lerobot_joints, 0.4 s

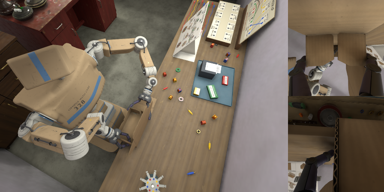R joints 116 -3 -128 124 -69 -37 126, 435 -125 822, 68 2 -74, -3 100 0, 3, tips 0 -10 144, 0 9 145. L joints 83 46 -103 97 -14 32 -28, 419 73 861, 0 -93 -38, 100 0 0, 126, tips 0 81 142, 0 -82 142. Torso joints 392. Base. Camera 605 -187 1785, -20 39 -90, 91 41 -3
{"right_j1.pos": 115.9, "right_j2.pos": -3.3, "right_j3.pos": -127.7, "right_j4.pos": 124.1, "right_j5.pos": -69.4, "right_j6.pos": -37.2, "right_j7.pos": 125.7, "right_grip.pos": 2, "right_thumb_x.pos": 0.0, "right_thumb_y.pos": -10.3, "right_thumb_z.pos": 144.3, "right_index_x.pos": 0.0, "right_index_y.pos": 9.2, "right_index_z.pos": 144.5, "left_j1.pos": 82.9, "left_j2.pos": 46.0, "left_j3.pos": -102.5, "left_j4.pos": 96.6, "left_j5.pos": -14.5, "left_j6.pos": 31.7, "left_j7.pos": -27.5, "left_grip.pos": 100, "left_thumb_x.pos": 0.0, "left_thumb_y.pos": 80.9, "left_thumb_z.pos": 142.2, "left_index_x.pos": 0.0, "left_index_y.pos": -82.1, "left_index_z.pos": 141.9, "t1.pos": 391.8, "forward.pos": 0.0, "left.pos": 0.0, "turn_left.pos": 0.0}

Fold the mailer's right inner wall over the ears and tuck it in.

{"right_j1.pos": 116.0, "right_j2.pos": -3.4, "right_j3.pos": -127.7, "right_j4.pos": 124.3, "right_j5.pos": -69.5, "right_j6.pos": -37.2, "right_j7.pos": 126.0, "right_grip.pos": 0, "right_thumb_x.pos": 0.0, "right_thumb_y.pos": 8.6, "right_thumb_z.pos": 134.5, "right_index_x.pos": 0.0, "right_index_y.pos": -18.7, "right_index_z.pos": 127.8, "left_j1.pos": 83.0, "left_j2.pos": 46.1, "left_j3.pos": -102.5, "left_j4.pos": 97.0, "left_j5.pos": -14.5, "left_j6.pos": 31.5, "left_j7.pos": -27.4, "left_grip.pos": 100, "left_thumb_x.pos": 0.0, "left_thumb_y.pos": 79.5, "left_thumb_z.pos": 143.2, "left_index_x.pos": 0.0, "left_index_y.pos": -80.9, "left_index_z.pos": 142.8, "t1.pos": 391.5, "forward.pos": 0.1, "left.pos": 0.1, "turn_left.pos": 0.0}
